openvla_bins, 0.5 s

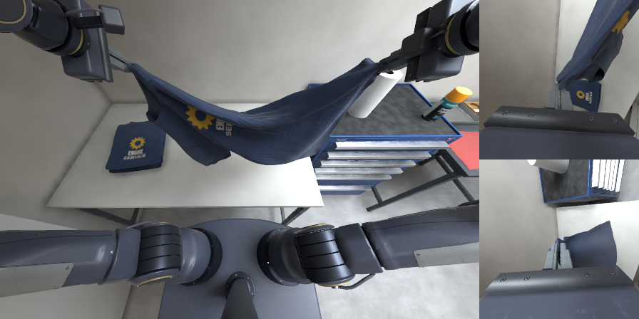R 336 -216 365, 0 -20 98, 0 98 20, 5. L -264 -216 366, 0 -20 98, 0 98 20, 3. Base. Head 0 57. Camera 1587, 0 -54 -84

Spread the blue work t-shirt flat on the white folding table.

113 147 121 117 128 128 0 97 147 121 118 128 128 12 128 128 128 128 128
